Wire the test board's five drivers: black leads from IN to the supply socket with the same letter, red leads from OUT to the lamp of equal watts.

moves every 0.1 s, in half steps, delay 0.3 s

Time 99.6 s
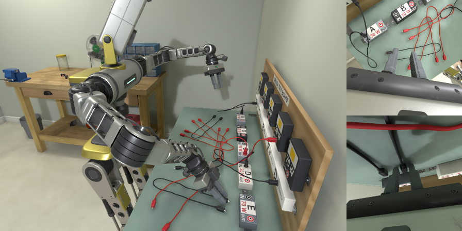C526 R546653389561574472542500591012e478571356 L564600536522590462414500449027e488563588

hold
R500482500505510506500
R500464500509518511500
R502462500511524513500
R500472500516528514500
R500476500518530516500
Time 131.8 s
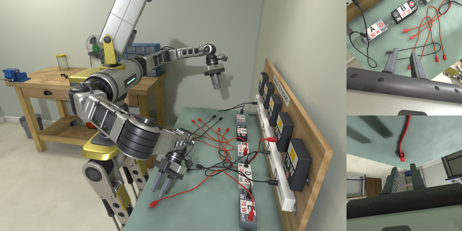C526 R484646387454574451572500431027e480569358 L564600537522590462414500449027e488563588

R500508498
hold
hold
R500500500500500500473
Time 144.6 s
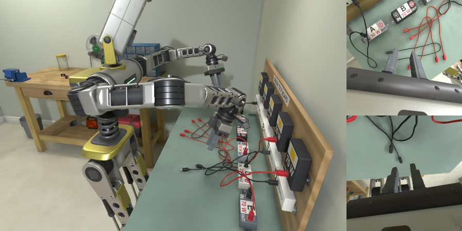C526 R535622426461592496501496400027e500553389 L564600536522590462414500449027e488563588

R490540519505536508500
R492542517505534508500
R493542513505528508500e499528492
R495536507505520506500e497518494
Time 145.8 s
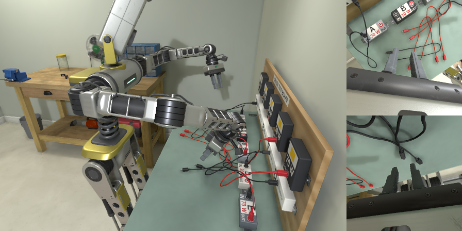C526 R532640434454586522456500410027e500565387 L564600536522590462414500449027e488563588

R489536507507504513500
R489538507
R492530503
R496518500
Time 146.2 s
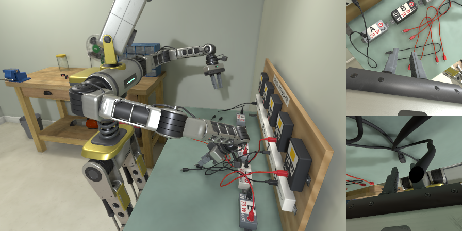C526 R529647434442575532452500412027e500576391 L564600536522590462414500449027e488563588

hold
hold
R502500500500500500473
hold
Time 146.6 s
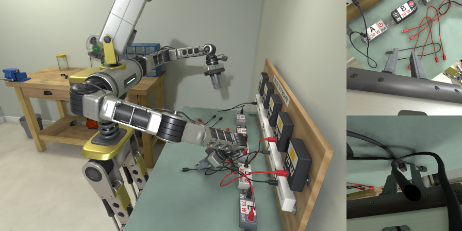C526 R528653435441574533451500413027e500580393 L564600536522590462414500449027e488563588

hold
hold
hold
hold
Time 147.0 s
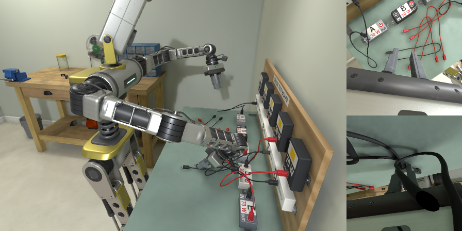C526 R528653435441574533452500413012e500581393 L564600537522590462414500449027e488563588

R500474502495496492500
R504446502490492485500
R511434505490488477500e504422476
R513438509487486471500
R519442512487486469500
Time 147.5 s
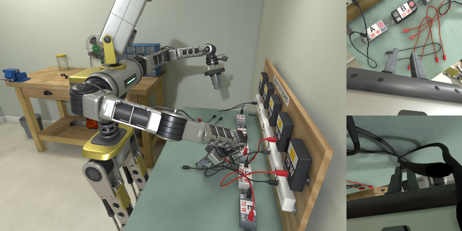C526 R528649435444577529453500412012e500578392 L564600536522590462414500449027e488563588

R526444515489486469500
R534448521489484469500
R541454526489484469500
R545462530491484469500
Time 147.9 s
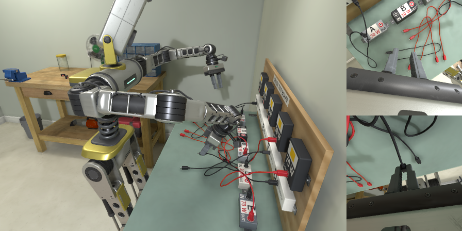C526 R532635437460590516463500407012e500562388 L564600536522590462414500449027e488563588

R547468529491484469500e501462534
R549472531493486467500e502462536
R554478533493486467500
R554484533495484466500
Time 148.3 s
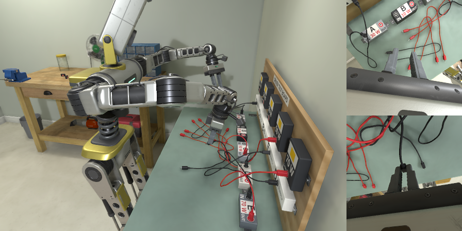C526 R541626443481598505474500403012e501552393 L564600536522590462414500449027e488563588

R556488534497484466500
R556494534497486466500
R556500534497486466500
R556506534498484464500
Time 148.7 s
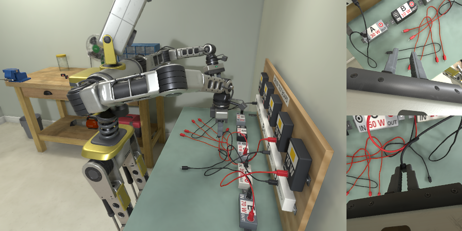C526 R553621450506600499486500401012e501546400 L564600536522590462414500449027e488563588

R554512537500484464500
R552518535501484466500
R554522533501484466500e506528517
R551528529502486466500e509544509
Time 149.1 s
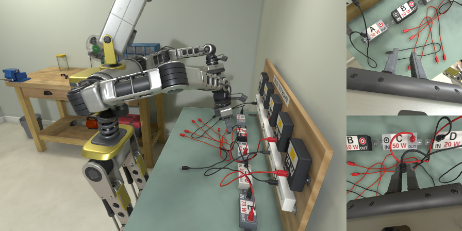C526 R565622458532595499497500400012e502545407 L564600536522590462414500449027e488563588

R549534525502486466500e508556501
R546540521504484465500e506560495
R540544516505486467500e503562494
R531544507503488474500e501562492 Le500498500
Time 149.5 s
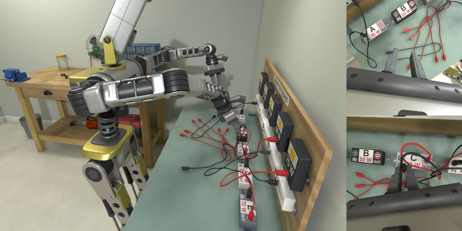C526 R576627465555584505508500400012e503552411 L564600537522590462414500449027e488563588

R520538502504492481500
R510524499503496490500
hold
hold
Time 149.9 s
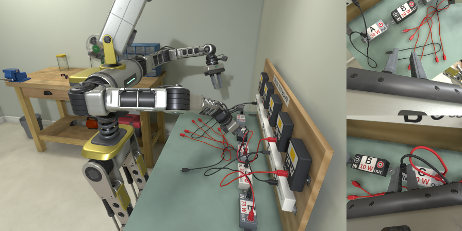C526 R584637467570570513518500402012e504565410 L564600536522590462414500449027e488563588

hold
R502504500498500502500
R502510500
R500512502
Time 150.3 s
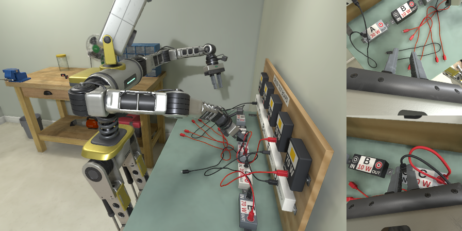C526 R585639467572568514519500402012e504569410 L564600536522590462414500449027e488563588

R500510502
R500510500
R500512500
R500512500
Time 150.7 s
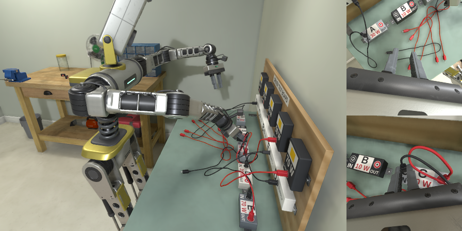C526 R585640468572568514520500402012e504570411 L564600536522590462414500449027e488563588

R500514500
R500514498
hold
hold
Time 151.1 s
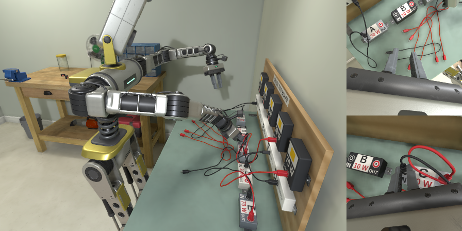C526 R585642468572568514520500402012e504572411 L564600536522590462414500449027e488563588

R498516498
R498522498
R500528498
R498532498
R500540498e494532505
